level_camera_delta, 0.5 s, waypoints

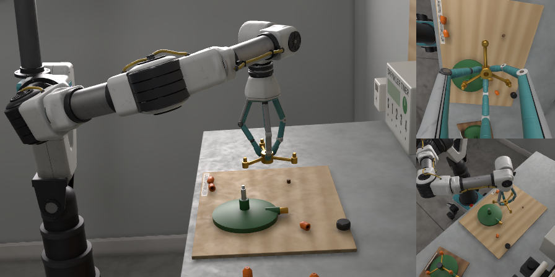R 99 576 1421, 2 100 2, 90 -1 -44, 23, tips 0 -16 198, 16 9 199, -17 10 199. Base. Camera 718, -3 35 94, 100 8 0

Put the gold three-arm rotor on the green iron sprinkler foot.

R435509423499455501499t500523492i463484483m537482483 B500500500
